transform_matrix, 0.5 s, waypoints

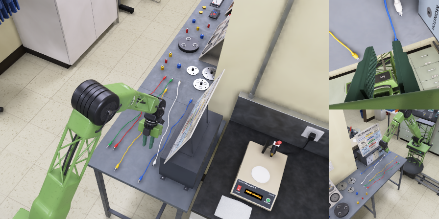R 681 -193 111, -42 -7 -91, -6 -99 11, 26. Base. Camera -77 -550 1509, 57 21 -79, 41 -91 5
matrix: 0.907 -0.057 -0.416 0.681 -0.096 -0.993 -0.073 -0.193 -0.409 0.106 -0.906 0.111; gripper: 0.026
base: 0.000 0.000 0.000

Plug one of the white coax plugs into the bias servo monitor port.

matrix: 0.793 0.202 -0.575 0.694 0.079 -0.970 -0.231 -0.234 -0.604 0.138 -0.785 0.048
